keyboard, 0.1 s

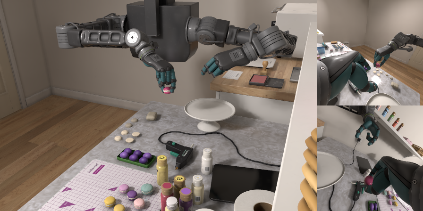R 19 417 1021, 16 97 -18, 65 -23 -72, 16, tips 15 25 124, 15 69 125, 6 45 63, -10 42 56. L 174 347 1002, -44 72 54, 84 12 53, 32, tips 15 -14 124, 15 -79 126, 6 -44 74, -10 -40 66. Base. Camera 637, -1 43 90, 100 3 0

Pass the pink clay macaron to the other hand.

R> d16 r5 w12 k1 q3 x15 L> a5 f4 w8 x1
